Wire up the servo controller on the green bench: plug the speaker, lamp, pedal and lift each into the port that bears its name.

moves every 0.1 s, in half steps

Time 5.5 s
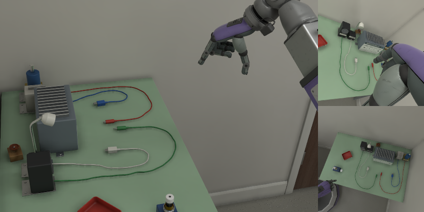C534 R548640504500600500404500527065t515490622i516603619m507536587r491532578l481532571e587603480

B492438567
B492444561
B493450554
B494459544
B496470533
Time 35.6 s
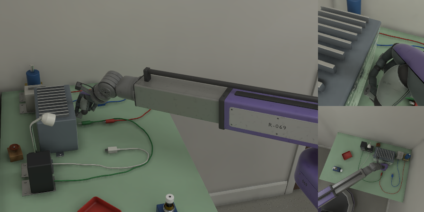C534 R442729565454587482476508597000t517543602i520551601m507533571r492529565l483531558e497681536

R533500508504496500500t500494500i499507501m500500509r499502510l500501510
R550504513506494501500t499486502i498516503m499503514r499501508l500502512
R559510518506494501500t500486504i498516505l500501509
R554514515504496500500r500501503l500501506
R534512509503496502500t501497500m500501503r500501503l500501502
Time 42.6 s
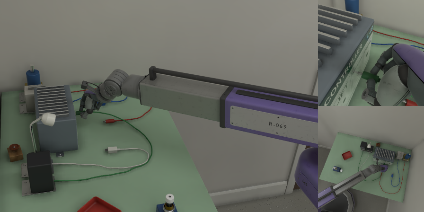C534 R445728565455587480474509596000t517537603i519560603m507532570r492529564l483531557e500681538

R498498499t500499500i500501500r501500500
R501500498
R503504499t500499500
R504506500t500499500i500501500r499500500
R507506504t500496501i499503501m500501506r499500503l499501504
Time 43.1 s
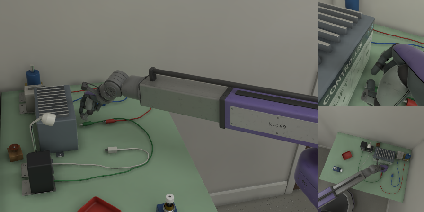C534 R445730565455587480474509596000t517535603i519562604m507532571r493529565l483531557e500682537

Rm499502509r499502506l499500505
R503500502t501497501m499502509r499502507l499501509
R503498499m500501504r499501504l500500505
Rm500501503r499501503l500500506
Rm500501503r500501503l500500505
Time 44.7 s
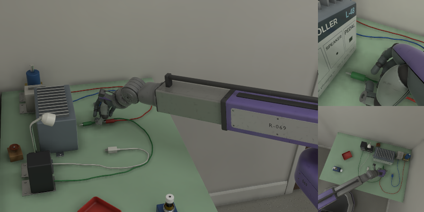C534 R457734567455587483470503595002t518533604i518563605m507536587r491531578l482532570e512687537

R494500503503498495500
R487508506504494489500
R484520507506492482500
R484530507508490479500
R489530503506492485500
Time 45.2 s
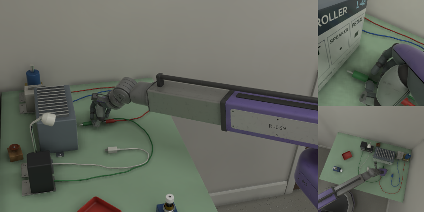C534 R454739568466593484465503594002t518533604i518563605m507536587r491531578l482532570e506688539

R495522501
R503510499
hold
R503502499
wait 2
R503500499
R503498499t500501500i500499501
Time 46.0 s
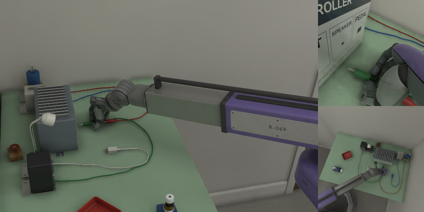C534 R454741569467593485464503593001t518533604i518563604m507536587r491531578l482532570e505690539

Rt500504500i501496500
hold
Rt500504500i501495499
Ri500495499
Ri500495499
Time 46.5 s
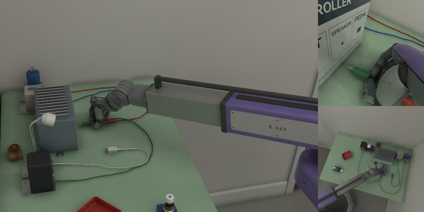C534 R454741568467593484464503593000t518537605i519557604m506536587r491531578l482532570e505690539

Rt500500498i500499499m500500499
Rt500503496i501497497m500499497r500499497l501500498
Rt500507495i501494496m500498496r500499496l502499496
Rt500504497i500497498m500498496r500499496
Rt500501498i500499500m500498496r500499496l502500496
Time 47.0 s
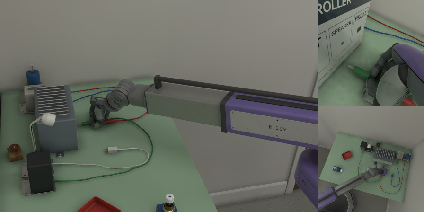C534 R454741569467593484464503593000t518537604i519556602m507534583r492530574l483531566e505690539

Rm500498496r500499496l502500496
Rm500499496r500499496
Rm500499496r500499496l500500497
hold
Rm500500497r500500496
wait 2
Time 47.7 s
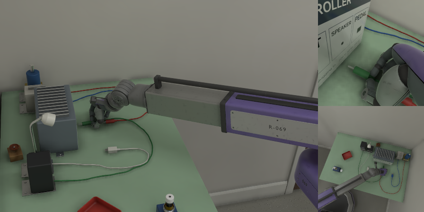C534 R454741569467593484464503593000t518537604i519556603m507533576r492529568l483531560e505690539

R503494499m500500498r500500497l501500500
R503488499
R502480501t500504498i501497499
R500472500497500501500t500503499
R503464499494502503500i501496498
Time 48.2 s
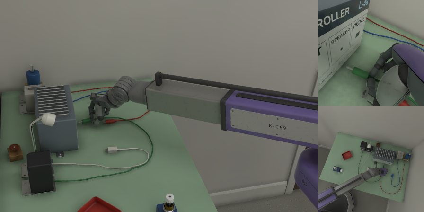C534 R454737569467593483464504593000t518538603i520556603m507533574r492529567l483531560e505687540

R503460499493506505500t500503499
R504464500493506505500
R503468499493504505500
R503476499
R504484498
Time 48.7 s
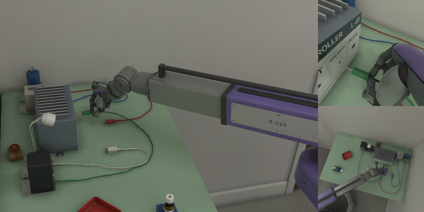C534 R454729569463591480467508594000t518538603i520555603m507533574r492529567l483531560e507680541

hold
R501496498
hold
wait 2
R497498498502508497500
R490496497502514492500
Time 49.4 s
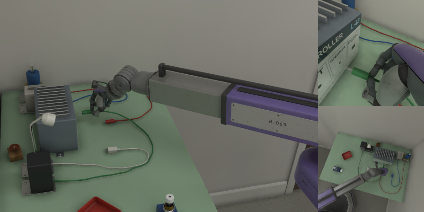C534 R454729568464591480469508595000t517538603i520555603m507533574r492529567l483531560e506679540

R485496494502514492500
R484496495501512494500
R487496495502506497500
R490498497
R493498496
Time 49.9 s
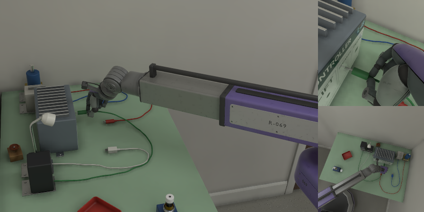C534 R451729567467593485477508597000t517538603i520555603m507533574r492529567l483531560e499678537

R495498497
hold
R500498500
hold
hold
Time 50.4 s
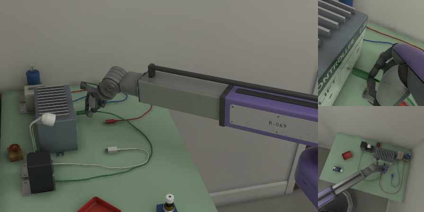C534 R450729567467593485477508597000t517538603i520555603m507533574r492529567l483531560e499678537

hold
R497498498
R495498497500502500500
R493498496t501504499i500496498
R491498495t501504498i500495497m500500499r500500497l501500500
R490500494t502505498i501494497m500500497l500500499
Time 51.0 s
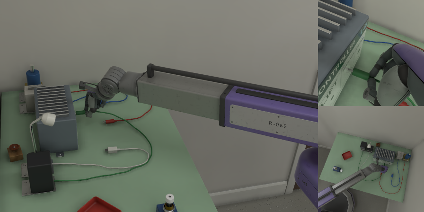C534 R449729567467593485478508597000t516538603i519555603m507533574r492529567l483531559e498678537

R490500494500502500500t502506497i501493496l500500498
R490500494t503507497m500500498r499500497
R490500494t503508496i502492495m500500498
R488498493
R488498493500502500500r500500498
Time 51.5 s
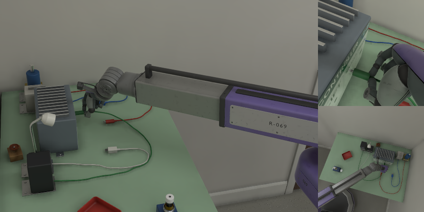C534 R448729567466593485479508598000t516539603i522555604m507533570r492529564l483531557e496679537

hold
R487500490
hold
hold
hold
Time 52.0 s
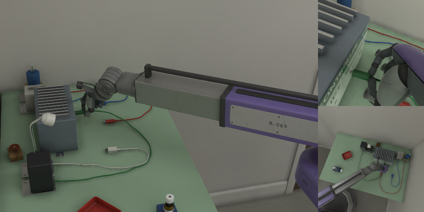C534 R448729567466593486481508598000t516539603i523555604m507533570r492528564l483531557e496679536

R489500487
hold
R489500484
R487500483
hold
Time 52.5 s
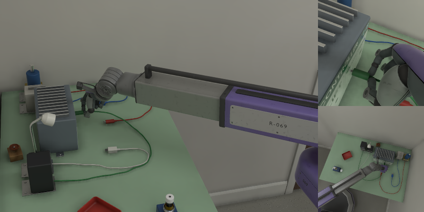C534 R448729567466593486481508598000t516539603i523556604m507533570r492528564l483531557e496679536

hold
hold
R490498489
hold
hold
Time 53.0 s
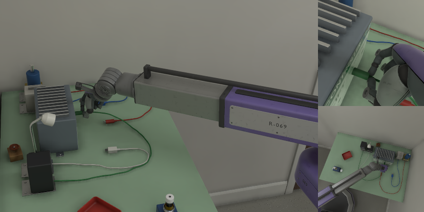C534 R447729566466593486481508598000t517539603i523556604m507533570r492528564l483531557e495679535

R498498496
R503498502t501504498i497494496m500500504r500500502l501500502
R504498505t501498500i497502499m500501511r499501506l500501509
R504498505501498498500t500493502i497508501m499504511r499503512
R505498503t500492502i498509502m499504512r499502510l499502511
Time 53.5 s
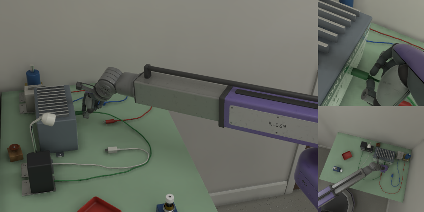C534 R448729567467593485479508598001t517533605i519562604m506536582r491531575l482532566e496679536

Rt500493502r500502506l500501507
Rt500498499m500501503
Rt500500499m500500502r500500501
Rm500500501
R503490499t500497500i500503500
R505478499i500504500
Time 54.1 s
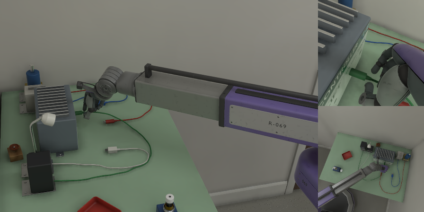C534 R448728567467593486479508598007t517529604i518566605m506537587r491531578l482532570e496678537

R518466490t500497500
R537458473
R556458452501500503500
R572466433501500505500
R580482419501500510500
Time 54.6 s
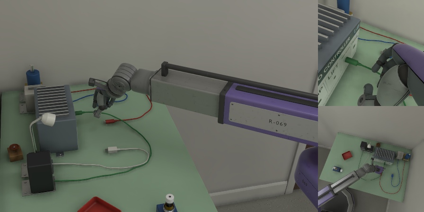C534 R460719557464592486479506598010t518527604i518568605m506537587r491531578l482532570e507671528

R582496416500502512500
R581508413500502512500
R578518414500502512500
R571532423501500510500
R557546438499500509500
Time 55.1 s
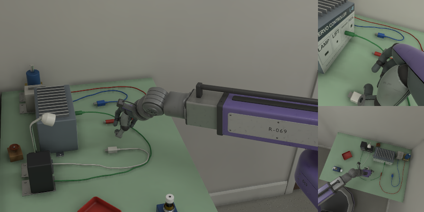C534 R479725535454588488480503598010t517527604i518568605m506537587r491531578l482532570e534678506

R538550459
R517544480499500502500
R504530493
hold
R502502501500500500500
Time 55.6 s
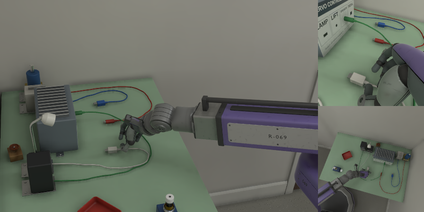C534 R482732532453587488480503598010t517527604i518568605m506537587r491531578l482532570e537684503

hold
hold
R490502501
R481508501500502500500
R474520501
R474530501500504500500
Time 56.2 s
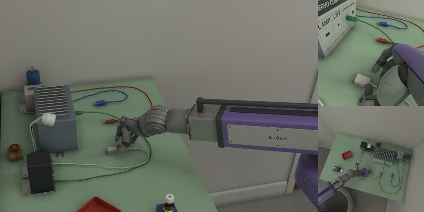C534 R478734533453588488481503598010t517527604i518568605m506537587r491531578l482532570e533685504

R482536503
R492534502t500502500i500499500
R500522500t500505500i500495500
R501512498
Ri500495500
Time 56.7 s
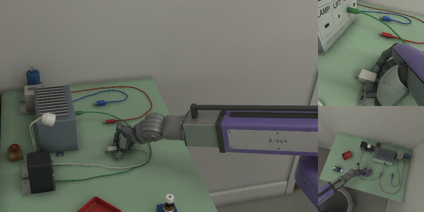C534 R476740533453588489482503598004t517531604i518564605m506536587r491531578l482532570e530691504

Rt500502500i500495500
Rt500498500i500499500
Rt500502498i501496498m500499498r500500498l500500499
Rt501508496i502492496m500498496r500499496l501499497
Rt501510496i502490495m500498496r500499496l502499496
Rt501507498i501493497m500498496r500499496l502500496
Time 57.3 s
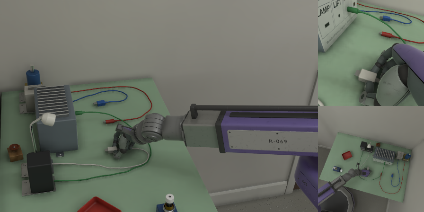C534 R476741533453588489482503598001t518532604i519561604m506535583r491531575l483531567e530691504

Rt500504498i500495498m500498496r500499496l502500496
Rt500505498m501499496r500499496l501499496
R500494500t500506497i501493497m501499496r500499496l501499496
R500482500t500507496i501492496m500499496r500499496l500499496
R499462502t500506496i501493496m500499496r500499496
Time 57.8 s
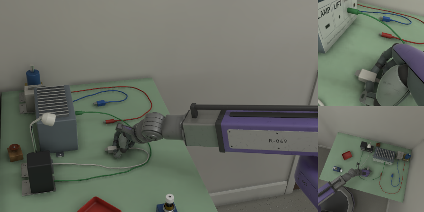C534 R476739533453588489482503598000t518533604i518562605m507533577r492529570l484530560e530690504

R497442505t500503498i501495498m500499496r500499496l500500498
R486428513500498500500m500500496r500500496l500501499
R472422521500496500500
R453434533500494500500i501494497m500501498r500500497
R436458542500494500500
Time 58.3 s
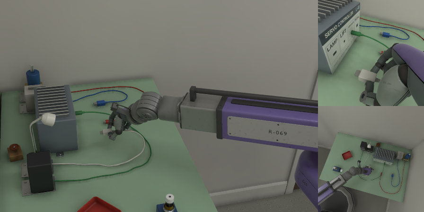C534 R470723537454588487480503598000t518533604i518562605m507532572r492529566l483531558e526677508

R430492540499494502500m500500499r500501497
R436522530501496503500
R455534518502498501500t500504498
R473532507502498501500t500505497i501493496l501500500
R488522500t500504498i501494497m500500499
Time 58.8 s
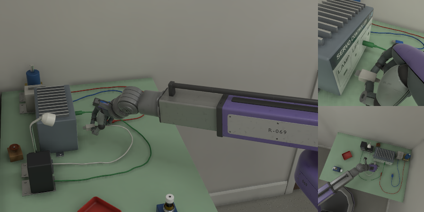C534 R457727543454588486477503597000t518532604i518562605m507533571r492529565l483531557e513680515

hold
hold
Rm500500501l500500501
R500498500
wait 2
R497498498
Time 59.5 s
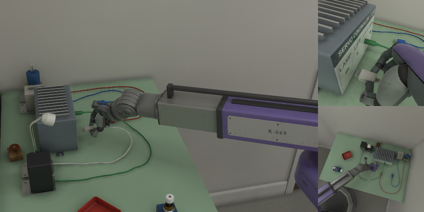C534 R456728543454587486476503597000t518532605i518562605m507533571r492529564l483531557e512682515

R490498497500498500500
R485498494
R482498494500498500500
R484498495
R489498496
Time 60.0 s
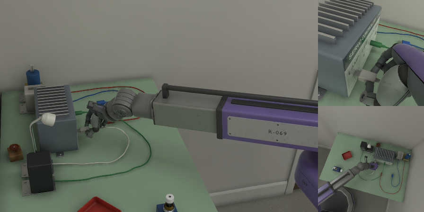C534 R452728542454588485475503597000t518532605i518562605m507533571r492529564l483531557e509682515

R493498496
R492498498
hold
Rt501505497i501493496m500500499
Rt502506497i501492496
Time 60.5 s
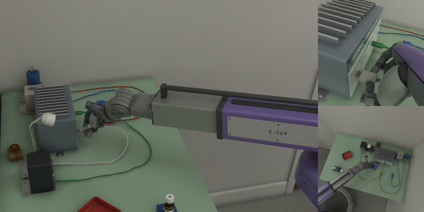C534 R451728542454588485475503597000t516533604i518562604m507533571r492529564l483531557e508682514

Rt502507496i502491495
Rt502508496i502490495l501500500
R497500498498500499500t503515492i503484491m500500501l501500502
R495500497492502498500t504523485i505478483
R493500496488504497500t504524484i505477482l501500501
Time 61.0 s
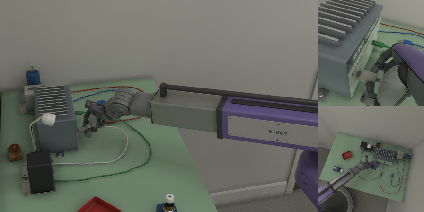C534 R451728542454587483476506597000t516533604i519560604m507533571r492529565l483531558e507681515

R490500494490504497500t505526483i505477482m500500499
R488500493494504499500l501500500
R484502491497504498500t505525483
R482502492497504498500
R482502492497504498500
